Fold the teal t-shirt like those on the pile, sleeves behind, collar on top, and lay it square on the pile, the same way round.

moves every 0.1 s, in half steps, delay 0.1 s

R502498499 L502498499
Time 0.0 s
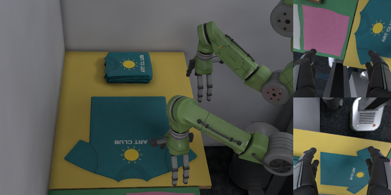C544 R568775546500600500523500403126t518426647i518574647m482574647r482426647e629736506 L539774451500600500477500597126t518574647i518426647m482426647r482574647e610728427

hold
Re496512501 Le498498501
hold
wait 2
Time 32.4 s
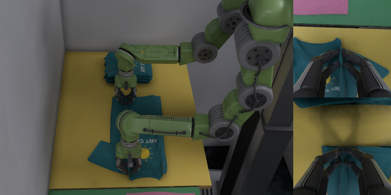C544 R496820569499600500600501507000t518497647i518512647m482510647r482494648e572746570 L501820478500600500400500493000t518504647i518488647m482490647r482507647e578747472

hold
hold
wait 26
R506500500 L504500500
R506494500 L504494500
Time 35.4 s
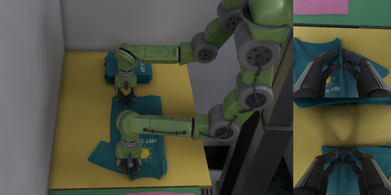C544 R496820569500600500600500507000t518497646i518512647m482510647r482494647e572746570 L501820478500600500400500493000t518503647i518488647m482490647r482507647e578747472

R506488502 L504486498
R506482502 L506482498
R508478501 L508480499
R510478501 L510478501
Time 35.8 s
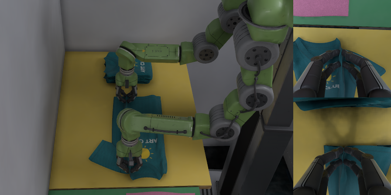C544 R497817569500600500600500507000t518497646i518512647m482510647r482494647e573746570 L502817477500600500400500493000t518503647i518488647m482490647r482507647e579747472

R512476501 L510474501
R512474501 L512474501
R514472503 L514474501
R516470503 L516470499
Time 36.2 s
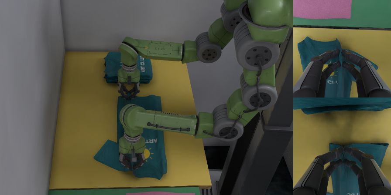C544 R499812570499600500600501507000t518497646i518512647m482510647r482494647e576745570 L504812478499600500400499493000t518503647i518488647m482490647r482507647e581746472

R520470501 L520468499
R524468502 L522468501
R526466502 L524468502
R526468502 L526466500
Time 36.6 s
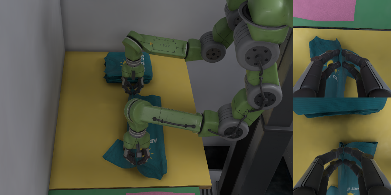C544 R503805570499600500600501507000t518497646i518512647m482510647r482494647e580744571 L508805478499600500400499493000t518503647i518488647m482490647r482507647e585745472

R526470502 L526468500
R526470502 L526470502
R526472502 L526472502
R528472502 L526474502
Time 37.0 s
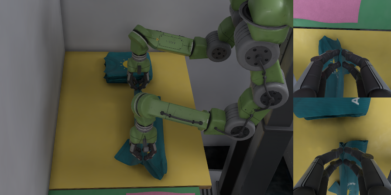C544 R509798571499600500600501507000t518497646i518512647m482510647r482494647e585743571 L514798478499600500400499493000t518503647i518488647m482490647r482507647e590744471

R528472502 L528474502
R530474502 L530474502
R530476502 L528476502
R530478502 L528478502
